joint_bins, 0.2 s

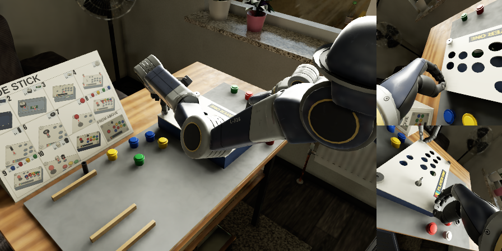R joints 19 -14 -34 117 -19 -73 18, 356 -129 80, -1 0 -100, 100 -10 -1, 15, tips 16 33 124, 23 62 125, 5 63 124, -10 41 57, -22 41 52. L joints 0 53 -27 38 47 -61 -47, 621 31 86, 0 0 -100, -57 82 0, 8, tips 19 -36 123, 23 -58 123, 6 -62 125, -10 -41 58, -21 -40 52. Torso joints 684. Base. Camera -35 630 715, 53 -58 -62, -73 -68 2

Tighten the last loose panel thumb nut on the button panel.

132 134 106 122 98 112 178 4 127 114 134 129 136 130 127 134 130 128 129 127 128 128 128 122 145 131 96 147 117 79 18 128 133 130 128 125 129 128 125 129 128 128 129 129 128 129 128 128 128 128
